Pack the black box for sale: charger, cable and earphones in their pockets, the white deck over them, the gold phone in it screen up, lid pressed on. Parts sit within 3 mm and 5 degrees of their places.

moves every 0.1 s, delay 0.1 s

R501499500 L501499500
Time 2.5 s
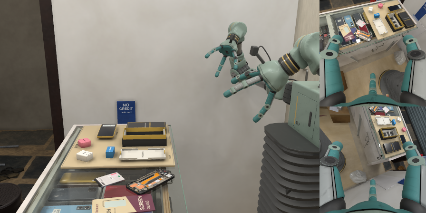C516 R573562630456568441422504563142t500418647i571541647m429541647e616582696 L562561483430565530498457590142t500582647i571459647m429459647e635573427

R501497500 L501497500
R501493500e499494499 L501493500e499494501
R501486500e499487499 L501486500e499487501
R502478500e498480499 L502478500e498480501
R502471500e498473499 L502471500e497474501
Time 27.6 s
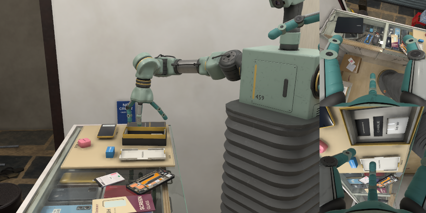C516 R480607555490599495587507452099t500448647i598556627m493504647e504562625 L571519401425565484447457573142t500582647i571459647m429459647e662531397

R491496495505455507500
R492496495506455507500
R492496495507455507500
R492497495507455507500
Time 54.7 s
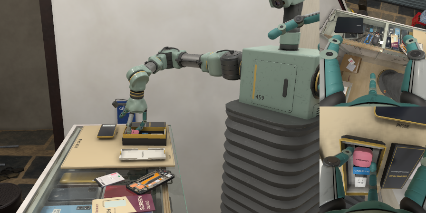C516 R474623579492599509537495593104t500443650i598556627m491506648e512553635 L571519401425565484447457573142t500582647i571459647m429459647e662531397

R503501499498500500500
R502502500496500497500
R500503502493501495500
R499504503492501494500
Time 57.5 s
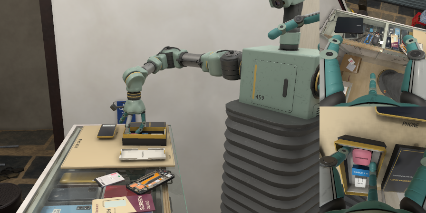C516 R474625579500600499537501593107t500436648i598556627m493504646e514552637 L571519401425565484447457573142t500582647i571459647m429459647e662531397

R502472496499498502500
R507473480497493506500t500500499
R513477461496487511500
R518483445495483515500t500499499
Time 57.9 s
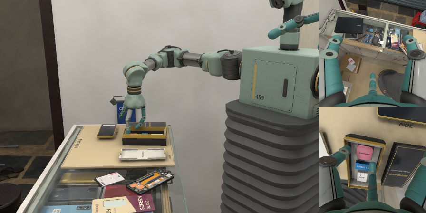C516 R474618576497600497533504594107t500437648i598556627m493504647e514552637 L571519402425565484447457573142t500582647i571459647m429459647e662531397

R520489437495482517500t500499499
R521493433495482517500
R521495433496484516500
R521496433497486514500e464511456
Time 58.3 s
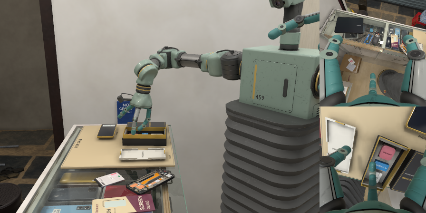C516 R479614557480598490513512598107t500436647i598556627m493504647e507554629 L571519401425565484447457573142t500582647i571459647m429459647e662531397

R520497434497488512500t500501500e463511448
R518498438498490510500e464507444
R517498444498493508500e469509444
R514499454499495506500e475507450
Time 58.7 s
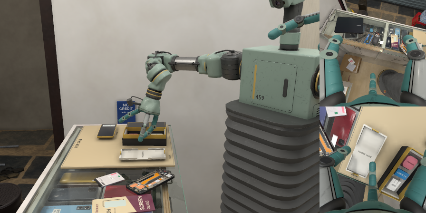C516 R485614536470594485498516599107t500436647i598556627m493504647e496557613 L571519401425565484447457573142t500582647i571459647m429459647e662531397

R511499464499496504500e481504461
R508499478e489504473
Re494501486
hold
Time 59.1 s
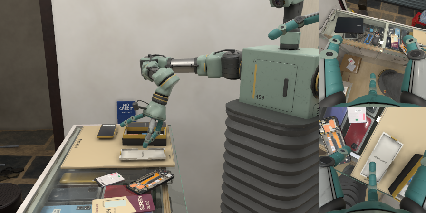C516 R488614525466592483494516599107t500437647i598556627m493504647e492558603 L571519401425565484447457573142t500582647i571459647m429459647e662531397

R501499500
hold
hold
hold
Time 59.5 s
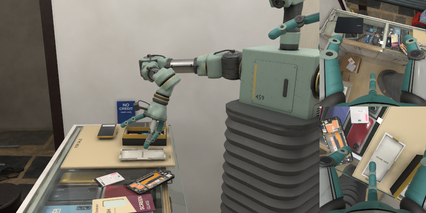C516 R488614524466592482493516598107t500437647i598556627m493504647e491558603 L571519401425565484447457573142t500582647i571459647m429459647e662531397

hold
R498500500502500497500t500502500i456475520m468519503
R496500499504500493500t500493500i463479520m449530501
R493502498506500488500t500487500i479488512m445532498
R493503497508500485500t500483500i503501502m461523496
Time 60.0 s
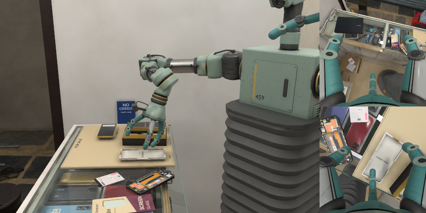C516 R487614524471595486494513599119t500430647i565537646m450529650e491558602 L571519401425565484447457573142t500582647i571459647m429459647e662531397

R493506497509501481500t500488500
R494510497510501480500
R494518498509501481500
R496524498508500485500
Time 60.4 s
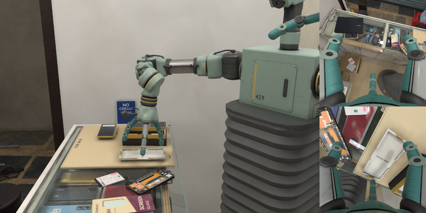C516 R485618523492600496497504600142t500418647i571541646m429541647e489558596 L571519401425565484447457573142t500582647i571459647m429459647e662531397

R498526500505500490500
R500524500
R501519501
R501515501
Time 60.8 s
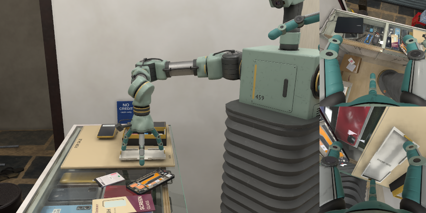C516 R485626523500600500497500600142t500418647i571541646m429541647e489561593 L571519401425565484447457573142t500582647i571459647m429459647e662531397

R501509501
hold
hold
hold
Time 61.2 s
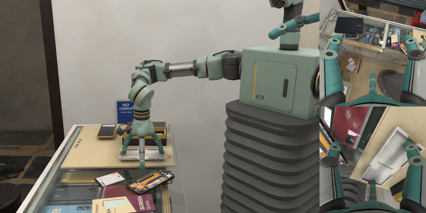C516 R485628523500600500497500600142t500418647i571541646m429541647e489563593 L571519401425565484447457573142t500582647i571459647m429459647e662531397

hold
Ri504503498m496502498
hold
Rm496502498
Ri504502498m497502498
Rm496502498
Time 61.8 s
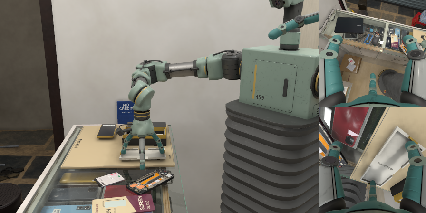C516 R485628523500600500497500600142t500418647i574543645m427543645e489563593 L571519401425565484447457573142t500582647i571459647m429459647e662531397

hold
Ri505501498m495501498
Ri505500498m495500498
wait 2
R501496501
R501491501
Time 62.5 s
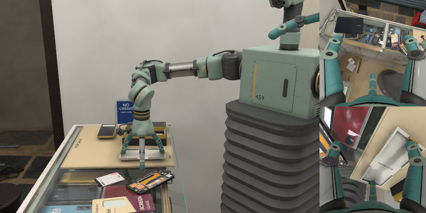C516 R485628523500600500497500600142t500418647i574543645m427543645e489563593 L571519401425565484447457573142t500582647i571459647m429459647e662531397

R500481504
R500472509499500500500
R501466522498501501500
R501465536497502501500
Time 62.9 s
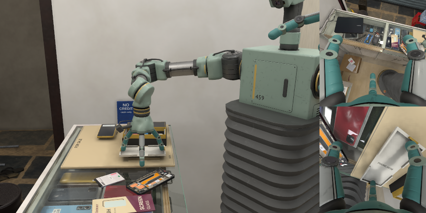C516 R485623524500600500497500600142t500418647i574543645m427543645e489559596 L571519401425565484447457573142t500582647i571459647m429459647e662531397

R501471549496503501500
R501479557496503501500
R501486561496503501500
R501491561496502501500
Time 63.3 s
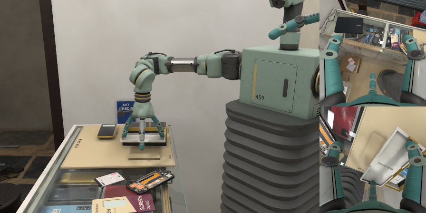C516 R485614539499600496500504600142t500418647i574543645m427543645e496555614 L571519401425565484447457573142t500582647i571459647m429459647e663531397

R501494556
R501496548498501500500
R501498537499501500500
R501499527
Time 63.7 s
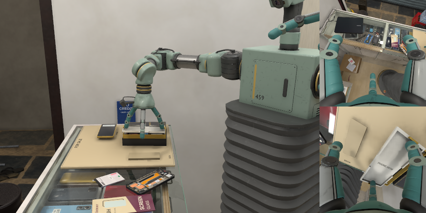C516 R485613556498600492501508600142t500418647i574543645m427543645e507553629 L571519401425565484447457573142t500582647i571459647m429459647e662531397

R501499517
hold
hold
hold
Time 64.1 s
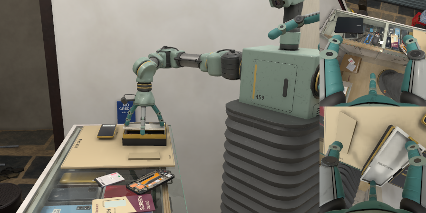C516 R485613561498600492502508600142t500418647i574543645m427543645e510552632 L571519401425565484447457573142t500582647i571459647m429459647e662531397

hold
R501501500500501501500
R501504501
R501507501
R501508501
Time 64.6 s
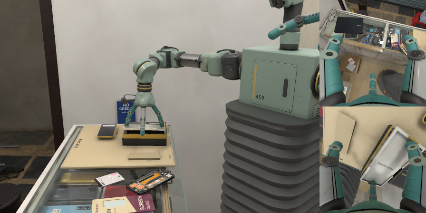C516 R485614561497600492503508600142t500418647i574543645m427543645e510552633 L571519401425565484447457573142t500582647i571459647m429459647e662531397

R501507500
R501506500
R502504500
R503502500
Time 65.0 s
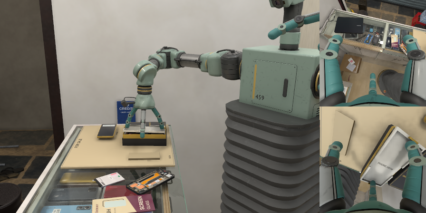C516 R485616561497600492503508600142t500418647i574543645m427543645e510553632 L571519401425565484447457573142t500582647i571459647m429459647e662531397

R503501500500500499500
R502502501500500498500
R501502502
R501502503501499498500
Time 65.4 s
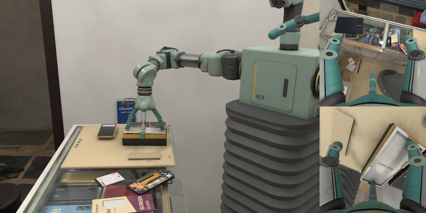C516 R485617561499600492503508600142t500418647i574543645m427543645e510553632 L571519401425565484447457573142t500582647i571459647m429459647e662531397

R501503502503500499500
R501504501505500500500
R500506499506500500500
R500505499506500500500
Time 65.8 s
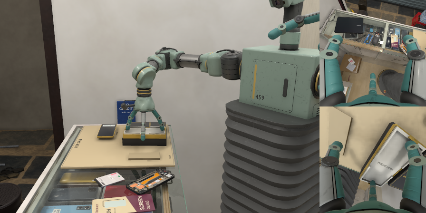C516 R485619562500600496503504600142t500418647i574543645m427542646e508553631 L571519401425565484447457573142t500582647i571459647m429459647e662531397

R500504499
hold
hold
hold
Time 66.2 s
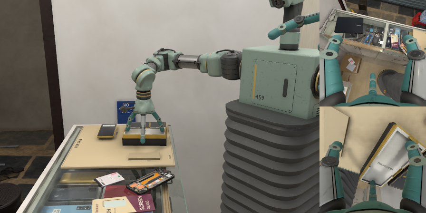C516 R485620561500600500503500600142t500418647i574543645m427543646e507554629 L571519401425565484447457573142t500582647i571459647m429459647e662531397

Rt500504500i493496502m506496501
R501497501t500512500i487492502m513492501
R501492500i487493501
R500486501500500501500t500509499i489494500m511494500
R495477504501499504500t500506500i490495500m510495500
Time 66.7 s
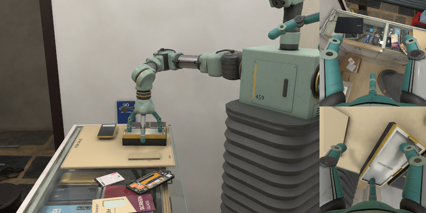C516 R485619561500600500503500600125t500429647i561535647m439535647e507554629 L571519401425565484447457573142t500582647i571459647m429459647e662531397

R488471509501499508500t500505500i490494500m510495500
R475472518502498514500t500505500i496498500m504498500
R464478525503498518500t500506500i496498500m504498500
R455487531504497520500t500503500i499500500m501499500
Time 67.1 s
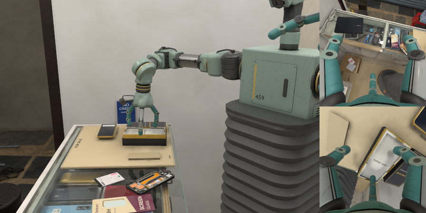C516 R480611565490600501501499600107t500437647i552530647m448530647e509552632 L571519401425565484447457573142t500582647i571459647m429459647e662531397

R450494534504497521500t500499500i493496500m507496500
R448500536504497520500t500501500i499499500m501499500
R448503536504498518500i499499500m501499500
R451505534503498514500t500507500i495497500m505497500
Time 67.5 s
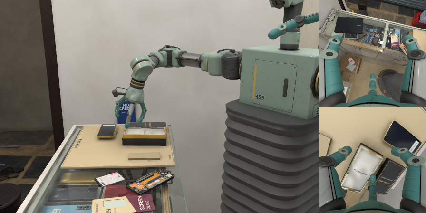C516 R463610575469595504499495600100t500439647i548528647m452528647e514551636 L571519401425565484447457573142t500582647i571459647m429459647e662531397

R456506530502499511500t500503500i501501500m499501500
R464506525501499508500i502501500
R472506519501499506500
R483503512m498501500
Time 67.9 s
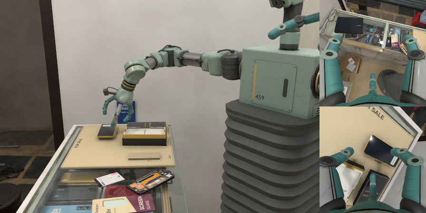C516 R449612584458591506498493600098t500442647i549528647m452528647e515551638 L571519401425565484447457573142t500582647i571459647m429459647e662531397

R492501506
hold
R500499501
hold
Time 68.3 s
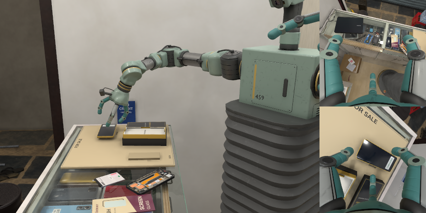C516 R445613586456590506498492600099t500442647i549528647m451529647e515551638 L571519401425565484447457573142t500582647i571459647m429459647e662531397

hold
hold
hold
hold
R501498499
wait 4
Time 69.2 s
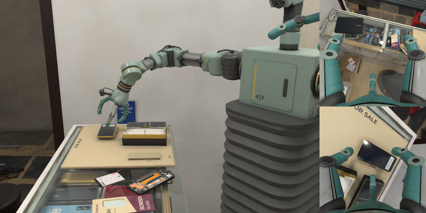C516 R445613586456590506498492600099t500442647i549528647m451529647e515551638 L571519401425565484447457573142t500582647i571459647m429459647e662531397

R499499501500500497500
R496500502499500494500
R493502502499501489500
R491504502498501485500
R491507501497500482500
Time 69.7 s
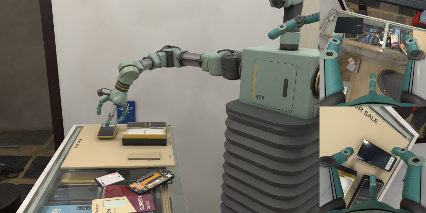C516 R444614587463593506498493600099t500442647i549528647m451529647e512552635 L571519401425565484447457573142t500582647i571459647m429459647e662531397

R492510502497500480500
R493514501497500479500
R493519501497500479500
R495526501497500482500e477507472
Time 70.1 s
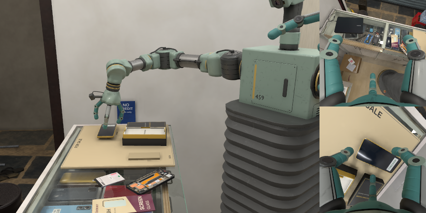C516 R441618587484599503497497600099t500442647i550528647m451529647e506554628 L571519401425565484447457573142t500582647i571459647m429459647e662531397

R497531501498500486500
R499528501499500492500
R500521501
R501512500
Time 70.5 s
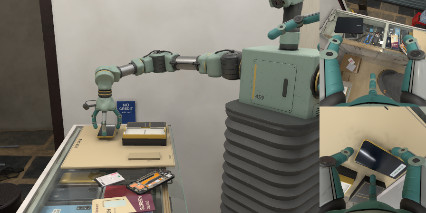C516 R440627587499600500496500600099t500442647i550528647m451529647e501556622 L571519401425565484447457573142t500582647i571459647m429459647e662531397

hold
R501501500
hold
hold
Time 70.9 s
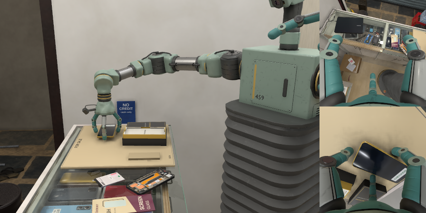C516 R440629587500600500496500600099t500442647i550528647m451529647e501557621 L571519401425565484447457573142t500582647i571459647m429459647e662531397

hold
Rt500509500i493496500m507496500
Rt500513500i490494500m510494500
Ri490494500m510494500
Rt500497500m499500500
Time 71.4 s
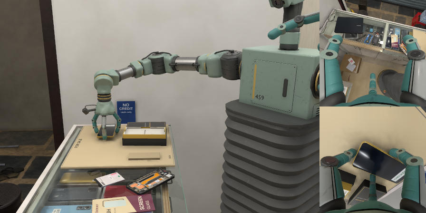C516 R440629587500600500496500600086t500449647i543524647m455525647e501557621 L571519401425565484447457573142t500582647i571459647m429459647e662531397

Rt500503499i492496499m507496499
Rt500511498i485492497m516491497
Rt500517497i479489495m523488495
Rm522489496
R502498500
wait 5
R501494500
R502488500500499500500
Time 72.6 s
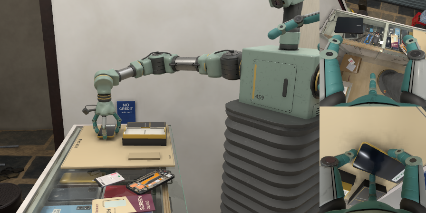C516 R440630587500600500496500600081t500452646i542523646m456524646e501557622 L571519401425565484447457573142t500582647i571459647m429459647e662531397

R506475498500493499500
R512464497500484499500
R522459494501473498500
R532461491501464497500
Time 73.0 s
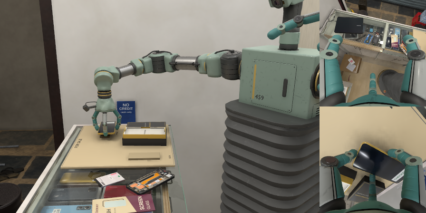C516 R442623586500600500487500599081t500452646i542523646m456524646e503554624 L571519402425565484447457573142t500582647i571459647m429459647e662531397

R540469488501458496500
R543477488500455496500i479490496m522490496
R545483487499454496500
R547488487499454496500
